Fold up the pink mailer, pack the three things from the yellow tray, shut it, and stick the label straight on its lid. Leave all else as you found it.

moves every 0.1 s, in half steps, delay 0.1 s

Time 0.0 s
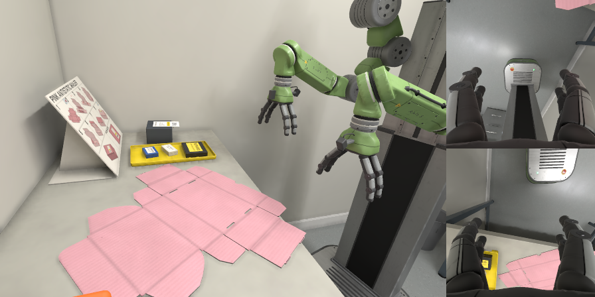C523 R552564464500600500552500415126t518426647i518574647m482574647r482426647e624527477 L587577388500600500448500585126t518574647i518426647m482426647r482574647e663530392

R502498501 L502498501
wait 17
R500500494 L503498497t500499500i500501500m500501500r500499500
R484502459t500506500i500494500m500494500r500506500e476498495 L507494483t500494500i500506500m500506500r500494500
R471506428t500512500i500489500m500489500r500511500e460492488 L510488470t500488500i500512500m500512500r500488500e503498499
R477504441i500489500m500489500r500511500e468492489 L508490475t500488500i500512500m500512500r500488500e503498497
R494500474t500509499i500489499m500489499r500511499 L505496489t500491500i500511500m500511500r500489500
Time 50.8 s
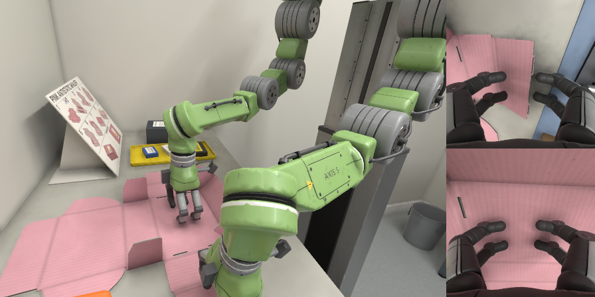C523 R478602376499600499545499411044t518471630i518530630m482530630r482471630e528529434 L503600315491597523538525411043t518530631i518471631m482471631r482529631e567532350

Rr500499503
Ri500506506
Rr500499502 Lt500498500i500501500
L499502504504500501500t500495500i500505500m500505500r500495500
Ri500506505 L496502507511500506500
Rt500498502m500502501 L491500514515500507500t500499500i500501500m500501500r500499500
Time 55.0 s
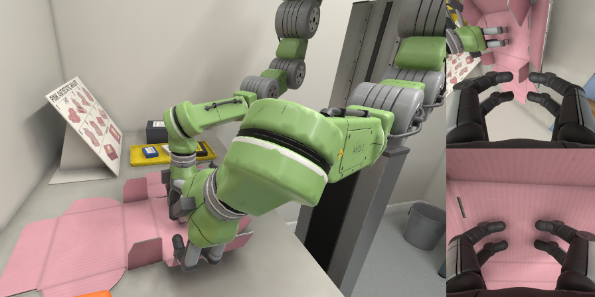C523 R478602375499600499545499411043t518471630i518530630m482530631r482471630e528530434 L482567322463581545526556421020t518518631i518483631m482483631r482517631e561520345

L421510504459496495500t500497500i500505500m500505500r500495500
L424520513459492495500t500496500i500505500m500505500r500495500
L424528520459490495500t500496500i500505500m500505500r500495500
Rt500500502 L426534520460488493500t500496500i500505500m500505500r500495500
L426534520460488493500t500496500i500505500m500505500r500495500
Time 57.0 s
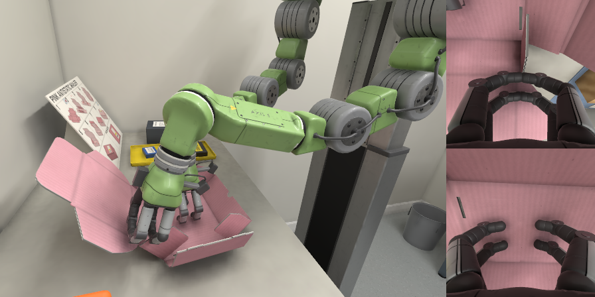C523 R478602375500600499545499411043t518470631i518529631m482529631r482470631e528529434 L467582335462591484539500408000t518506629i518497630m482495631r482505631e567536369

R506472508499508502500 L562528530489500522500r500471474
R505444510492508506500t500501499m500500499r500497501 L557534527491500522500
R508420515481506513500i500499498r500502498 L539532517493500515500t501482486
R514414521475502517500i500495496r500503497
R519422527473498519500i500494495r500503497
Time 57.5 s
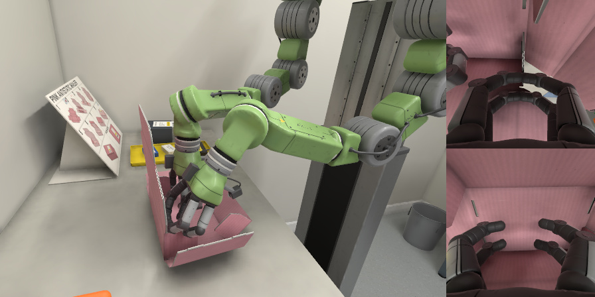C523 R479589378493599490540494409048t518470631i518534635m482530631r482468633e536529444 L479583340446581477539500408000t518506629i518497629m482495631r482505631e585543375

R521438532470494520500 Lt500482486
R530458537470492520500
R535474541470492522500 L504522501
R537486541470492522500
R538490544472492522500
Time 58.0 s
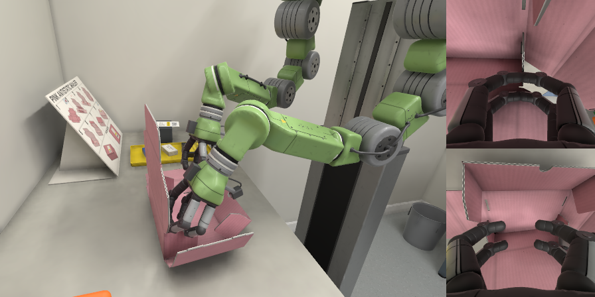C523 R486576386477590464547478415043t518470631i518530630m482530631r482471631e555534466 L478583340447581477539500408000t519506629i518497629m482495631r482505630e585543375

R538490544472490522500e588522585 Le504502501
R537490541472490522500
R533490536475492519500
R524492529480494517500
R514498515489498509500
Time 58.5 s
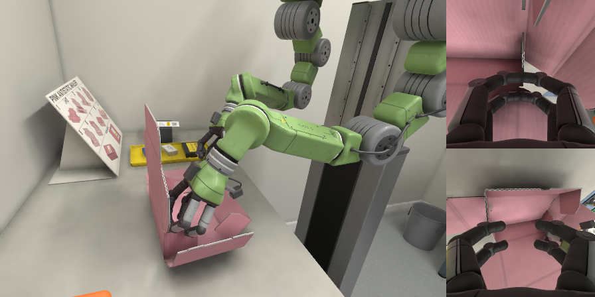C523 R495573396465574442559469425043t518470631i518530630m482530631r482471631e575537484 L478583340447581477539500408000t519506629i518497629m482495631r482505630e585543375

R505500504
hold
hold
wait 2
R497502497
R495504496
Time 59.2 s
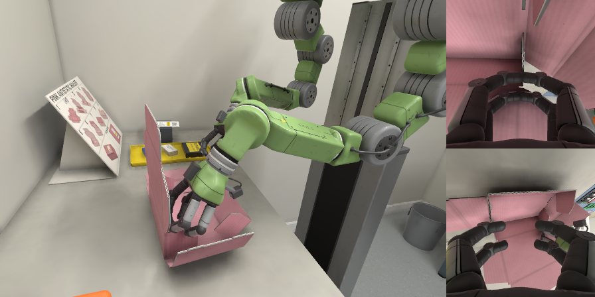C523 R496573398463571440560468426043t518470631i518530630m482530631r482471631e577536485 L478583341447581477539500408000t519506629i518497629m482495631r482505630e585543375

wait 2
L503522499
hold
R499510497
R499526497e500518500 Le504502501
R492534493501500498500e494528492 Le504500501
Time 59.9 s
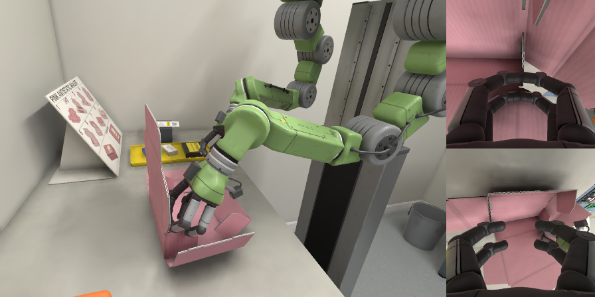C523 R496574397463571440560468426043t518470631i518530630m482530631r482471631e577538485 L478583341447581477539500408000t519506629i518496629m482495631r482505630e585543375

R480530489502500494500
R471520486506500487500
R465508485510500476500
R463508484512500468500
R461510483513500466500
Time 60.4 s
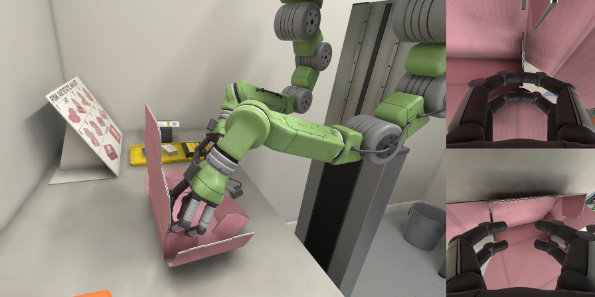C523 R490579395472577443555465425041t518473629i518530630m482530631r482471631e566541474 L478583341446581477539500408000t519506629i518497629m482495631r482505630e585542375

R463514484515498467500t501496502
R465518485513498466500
R467520485513500466500t501495503
R468522488513500466500t501494503
R469526486512500470500t500494504
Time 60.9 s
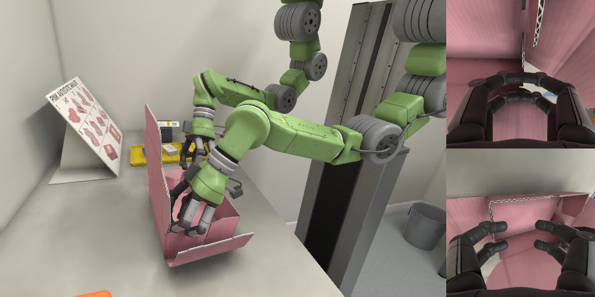C523 R482580391496589454545460420041t519473629i518530630m482530631r482471631e545537460 L478583341446581477539500408000t519506629i518496629m482495631r482505630e585542375

R467530485509500473500t500494504
R473528487507500477500t500494504
R482522492506500481500
R486522491503500484500t500494504
R488522492t500494503
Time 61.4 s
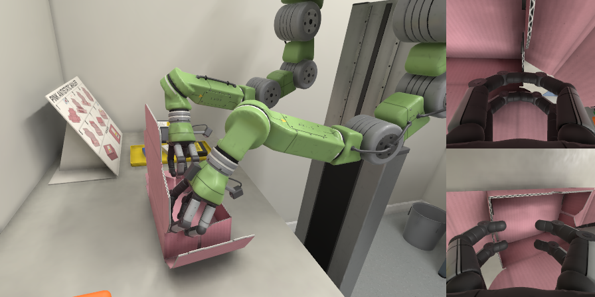C523 R475583388514592463537460416043t519471630i518530630m482530631r482471631e530531451 L478583341446581477539500408000t519506629i518497629m482495631r482505630e585542375

R494526494
R497528497t499494503
R503528499
R506530500t499494504
R506530500
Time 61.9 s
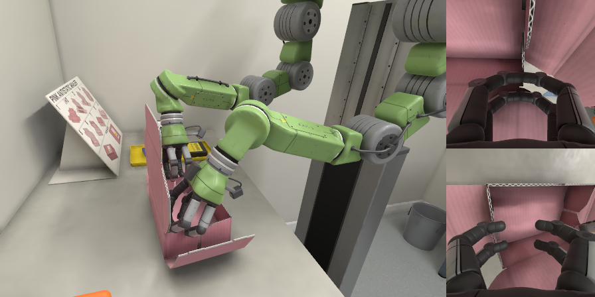C523 R473584387515592463536460416043t518471630i518530630m482530631r482471630e528531450 L478583341446581477539500408000t519506629i518497629m482495631r482505631e585542375

hold
R506530500
Rt500493505r500498502
hold
Rr500497502 L503512499t500485488i500524480m500525478r500475478
Rt501492505r500497502 L505494497503500497500t500497495i500508492m500509490r500491490
Rr500496502 L511476493510502495500t500513501i500487500m500489499r500511499
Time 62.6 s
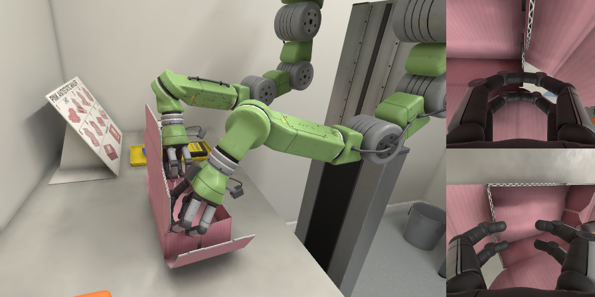C523 R472584387515592464536461415042t518472630i518530630m482530631r482473630e528531450 L479583341448582478539500408000t519506629i518497629m482495630r482505630e585542375

Rt501492506r500496503 L517458487519506493500t500518502i500479501m500481500r500519500
Rr500495503 L526454485526510490500t500516504
Rt500492505r500494503 L532456485532512487500r500513502
Rr500494503 L537460483534514486500t499503501
L536466478537514484500m500498500
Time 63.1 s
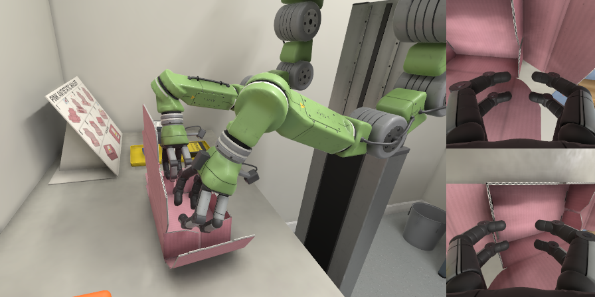C523 R472584387514592464537461415043t519471631i518530630m482530631r482472630e528531450 L487572338454589502532518407032t519524632i518477630m482477630r482523630e582535370

Rr500494503 L536474467538510487500t500500498
Rr500493503 L534486454538506493500t500500499
Rt500492504 L533500443539502498500
L531506436540500500500
L530512434542500501500
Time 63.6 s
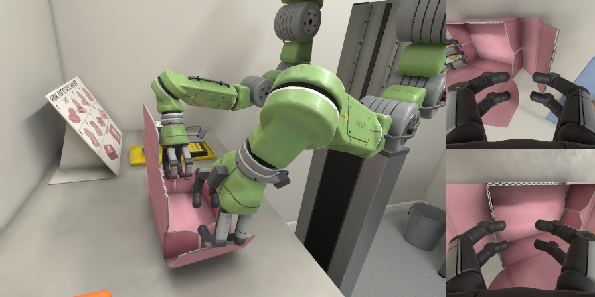C523 R472584387514592464537461415043t519471631i518530630m482530631r482471630e528531450 L496569327459585534529548417033t518525631i518476630m482476630r482524631e577528357

L529518436542500501500
Rr500493504 L524532447539500502500
L517552461537502503500
L509566478534502507500
L503570490529504507500
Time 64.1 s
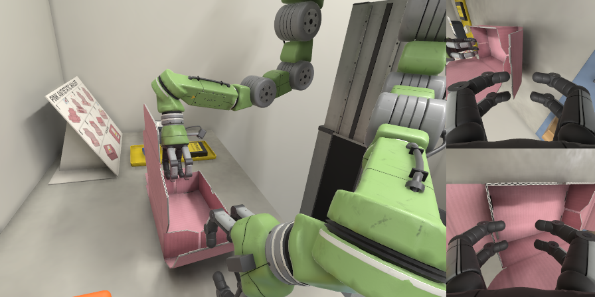C523 R472584387514592464536461415044t519470631i518530630m482530631r482471631e528531450 L502578315458565563526575439033t518525631i518476630m482476630r482524631e572524338

Rt499493503 L501554498522502505500
L498526499
hold
Rt500494503r500493503 L497500503498500499500
hold
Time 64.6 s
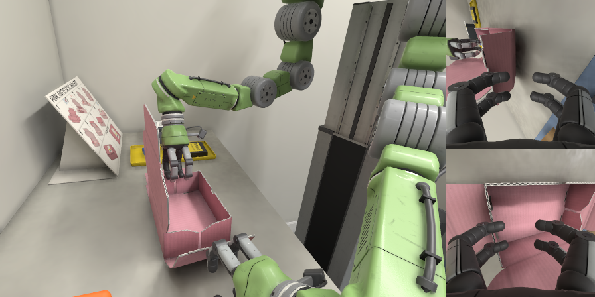C523 R473584387514592464536461415044t518469631i518530630m482530631r482471631e529531450 L503585315457558569523581446033t518525631i518476630m482476630r482524631e570525332

hold
Rt500495503
Rt501495503
hold
Rr500492503
hold
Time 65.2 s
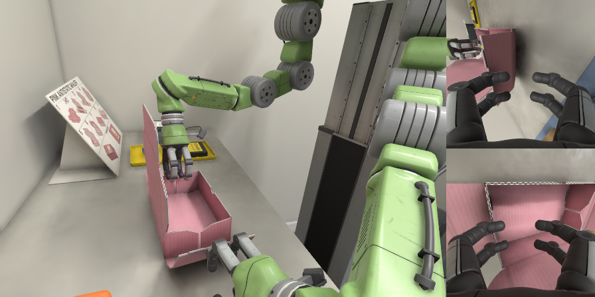C523 R472584387514592464537461415044t518470631i518530630m482530631r482472630e529531450 L503585315457558569523581446033t518525631i518476630m482476630r482524631e570525332

Rt501496503 L497500503
hold
Rr500491504 L497502503498500499500
Rt500496502 L498516508494500498500
L495530515489500494500
Re504524506 L488534530487500494500e501512515
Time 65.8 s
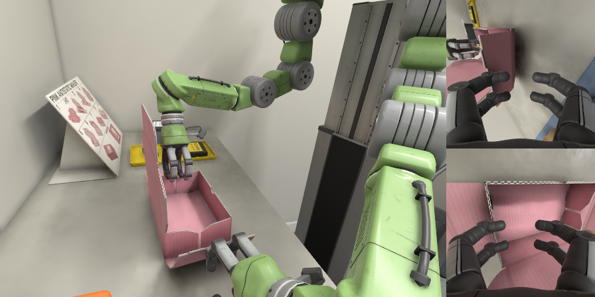C523 R472584387513592464537461415043t519470631i518530630m482530631r482472630e529531450 L502587316458560568524579444033t518525631i518476630m482476630r482524631e570527335

Rr500490505 L482528543487500494500
L477514551494500498500
R509530505 L476496555504500501500
Rr500489505 L476478553512502502500
L476468553515506500500
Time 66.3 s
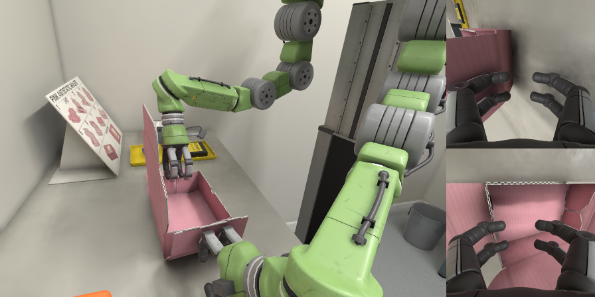C523 R472584387513592463537461415043t518470631i518530630m482530631r482471631e529533450 L498591327459564565525577441033t518525631i518476630m482476630r482524631e570529343

L476468555515508500500i500499501
L473474557511508499500
L476482553505506497500
L478488550499506496500
L481496544494502494500
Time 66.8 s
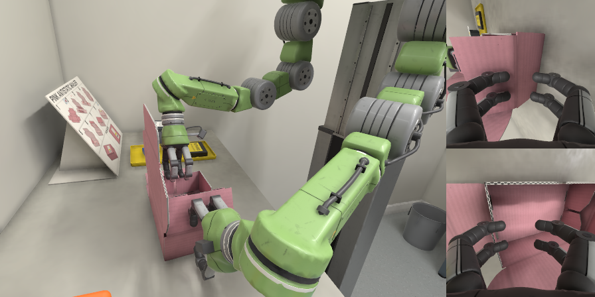C523 R472584387513592464537461415043t518470631i518530630m482530631r482471631e529533450 L492584341464558573523581446033t518525631i518476631m482476630r482524631e568527348

Rt500496502 L483498534485496495500
L488502524476490496500
L491506514467488498500i500496503
L493508508463486498500
L494508506462486500500i500495503
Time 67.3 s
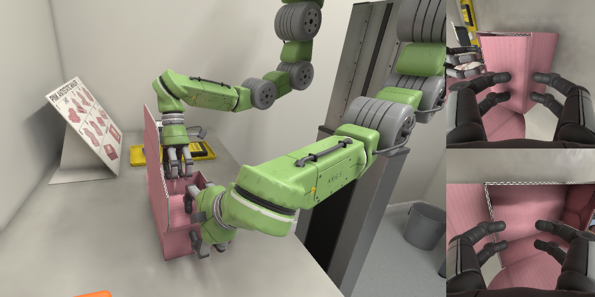C523 R473584387513592464537461415043t518471631i518530630m482530631r482470631e529533450 L490584347463572558529568433031t518525631i518478629m482476630r482524631e574530359

L494508506462488500500t500499500i500496503
L494508506461490502500
Rt501496502 L494508504461490502500i500497503
L494508504461490502500
L494510504461490502500
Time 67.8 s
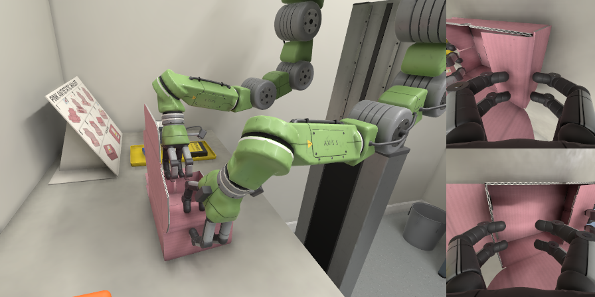C523 R472584387513592463537461416043t518471631i518530630m482530631r482470631e529533450 L489584347457586527535543417035t518525631i518474631m482476630r482524631e582533369

Rr500491503 L494510504461492504500i500500501
Rr500492503 L495510503460494506500
Rt500495502 L496510501460496506500i500501501
L496512499462496507500i500502500
Rr500493503 L497516497464496507500t500499500
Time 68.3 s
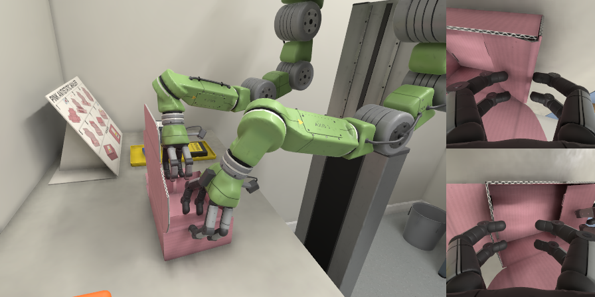C523 R472584387513592463537461416043t519471630i518530630m482530631r482469631e529533450 L488585347453588494539515409035t518524631i518473632m482476630r482524631e590537376

L497526495473498504500i500502500
Rr500493503 L499532496484500499500i500502500
Rr500494503 L499524496i500502500
hold
Rt500496503 Li500502500
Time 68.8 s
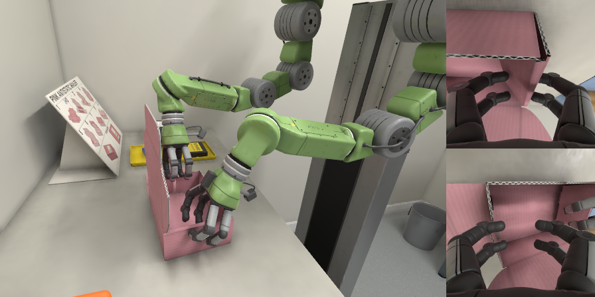C523 R472584387513592463537461416044t518470630i518530630m482530631r482470631e529533450 L488590346451585480539501408033t518524631i518475631m482476630r482524631e592539377

L498504499t500501500
Rr500494504 L498506499t500498500i500502499m500503500r500497500
Rt500496503 L498512499t500495500i500501499m500505500r500495500
Rr500494504 L497520501r500498500
L497522503t500501500m500505500r500501500
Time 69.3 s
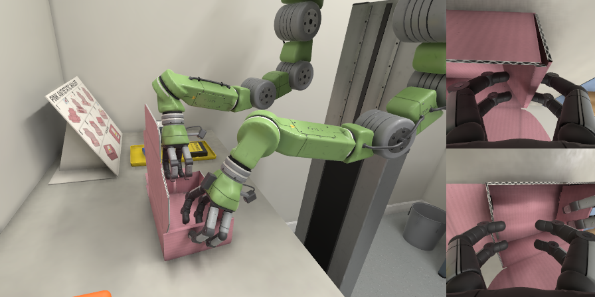C523 R472584387514592463537461416043t518471630i518530630m482530631r482471631e529533450 L488592346451585480539501408030t518521631i518475630m482480630r482522631e593540377

L497522503m500505500
Rt501496503 L497518501m500505500
L499516497m500505500
L499514496m500505500
L500512494t500495498i500505498m500505498r500494498
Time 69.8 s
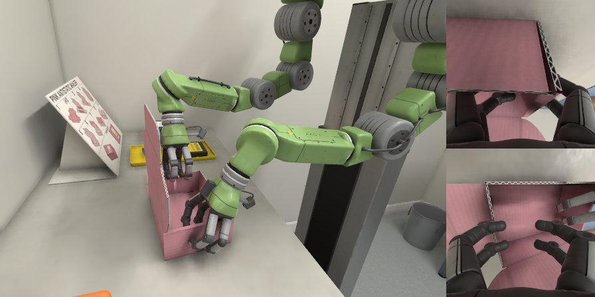C523 R472584387514592463537461416042t519471630i518530630m482530631r482472631e529533450 L488596346451585480539501408032t518524631i518475630m482485630r482524631e593541377

Rr500492503 L501510492t500487494i500517492m500516490r500482491
L501508492t500481489i500527484m500525482r500472483
Rt500495503 L502504494t500482489i500526484m500528478r500473482
Rr500491503 L502504494t500483490i500524485r500475484
L501500498t500488494i500511495m500521486r500480488
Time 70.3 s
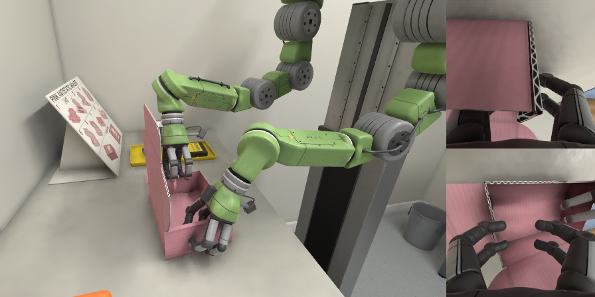C523 R472584387514592463537461416042t519471630i518530630m482530631r482472630e529533450 L488597345451585480539501408006t518514627i518491623m482492626r482514626e593541377

Li500510496m500521485
L499500497
Lt501490493i500509496m500520485r500482488
Lt501494495i500504499m500516489r500487492
Rr500492504 Lt501492494i500507497m500519486r500484489
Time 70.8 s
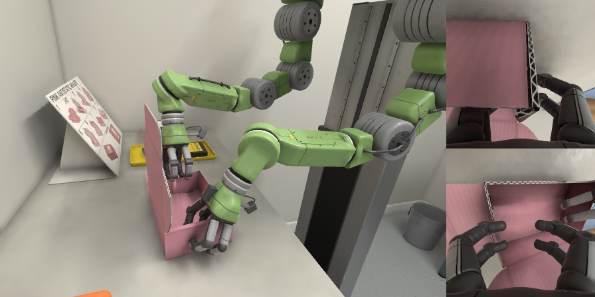C523 R472584387514592463537461416042t518471630i518530630m482530631r482470630e529533450 L488597344451585480539500408006t519513627i518491624m482492627r482513627e593541377

Rt500494503 Lt500490493i500510495m500521484r500482487
Li500511494m500522483r500480486
Lt499492495i500508496m500518488r500485490
L499500497499498502500t500497498i500503498m500507496r500494497
L499496497498498506500t500501500i500499500m500500501r500501500
L499488497493500515500t500502500m500499500
Rt500495502r500493504 L500476500488500525500
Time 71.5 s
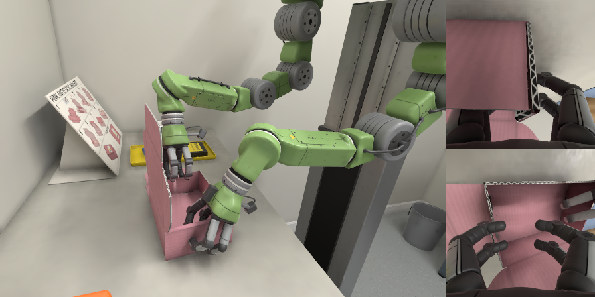C523 R472584387514592463537461416043t518471630i518530630m482530631r482470631e529533450 L488596344449583478539500408007t519513627i518490624m482491628r482513628e595542378

L502468501486500531500
L502468501487500534500t500499500
L502468501487500534500t500499500m500501499
L501474503486500531500
Rt501495503 L499484502491500520500r500499500
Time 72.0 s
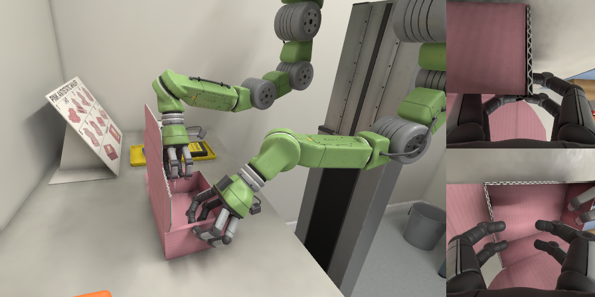C523 R472584387514592463537461416043t518471630i518530630m482530631r482471631e529533450 L489587344429563470539500408009t519514627i518489625m482490628r482514628e609544381

L499494502497500510500
L498500499
Rt500496503
hold
hold
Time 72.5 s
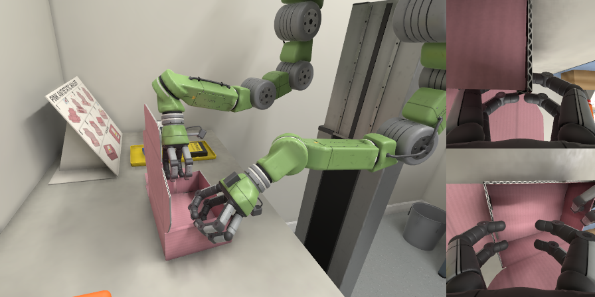C523 R472584387514592463537461416043t519471630i518530630m482530631r482471631e529533450 L489586344424557468539500408008t519514627i518489625m482491627r482513627e611544382

hold
L497500501t500502503i500494506m500500503r500500503
L497500503m500501503r500499503
L496502507m500502503r500498503
L494502506m500504501r500496501
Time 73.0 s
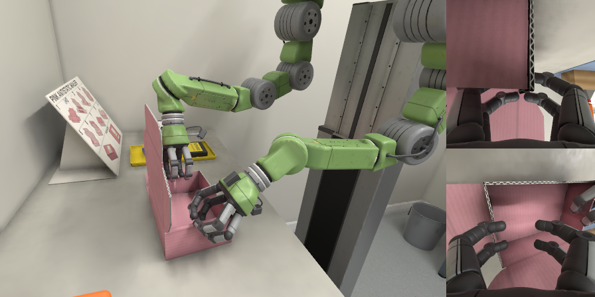C523 R472584387514592463537461416043t518471630i518530630m482530631r482471631e529533450 L489586345424557468539500408016t519516630i518484630m482491630r482513630e611544381

L494502504m500505500r500495500
L494504504r500495500
L497512503r500495500
Rr500492503 L497520503m500501500r500497500
L497528501t499490496i500512494m500511493r500489493
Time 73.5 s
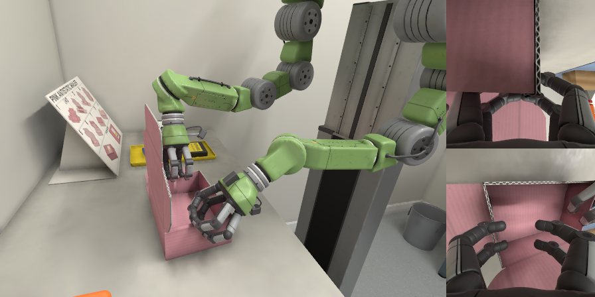C523 R473584387514592463537461416043t518471630i518530630m482530631r482471631e529533450 L488586346424557468539500408018t519518631i518484631m482495631r482508631e610544381

L497534501t499483490i500523485m500522483r500479484
R507532504t501495502 L499542504t500478485i500528478m500528474r500473477
L500548506t500480487i500519486m500527476r500474479
Lt501479487i500519487
Lm500528477r500473480
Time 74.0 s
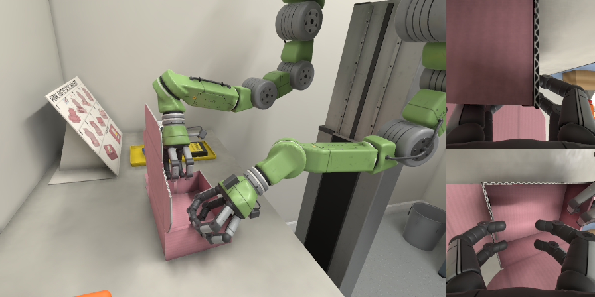C523 R473584387514592463538461416043t519471630i518530630m482530631r482470631e528533450 L488587345423555467539500408005t517515629i518494625m482496629r482507628e610545381

hold
Rr500494503
hold
Rt500495503
Lt500484491i500515491m500522484r500478486
L500532506t500494497i500506497m500509495r500491496
Rr500495503 L500518506t500501500i500500501m500500501r500499500
L501506504t500501500i500499500m500499500r500501500
